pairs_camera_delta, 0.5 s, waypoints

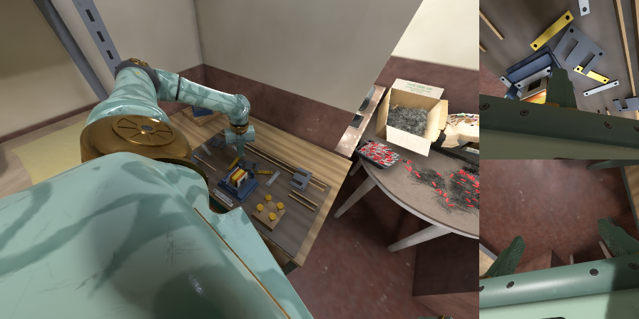R 375 366 291, 1 67 74, -51 -63 58, 110. L 3 -26 703, 3 72 70, 99 -12 8, 0. Base. Head 60 48. Camera 1438, 0 -67 -74

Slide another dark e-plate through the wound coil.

R: position x=+0 y=+0 z=+0 | L: position x=+41 y=+21 z=+56 rotation rx=-4.4 ry=+14.5 rz=+15.9 grip=+38 | base forward=+0 left=+0 turn_left=+0.0 | head pan=-0.1 tilt=+0.0
